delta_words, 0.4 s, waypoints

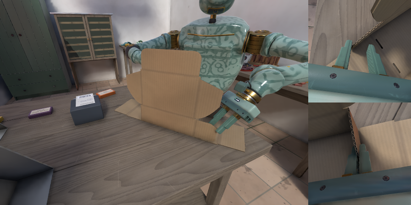R -33 328 553, -29 79 -54, -88 -1 47, 2. L 209 303 379, -65 74 -16, -27 -3 96, 31. Base. Camera 365, -1 48 88, 100 1 0

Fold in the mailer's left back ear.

R right 2 down 9 tipaway 1 ccw 1 close 2 L left 16 down 2 away 38 tipaway 7 ccw 28 tipright 7 close 10 B500500500
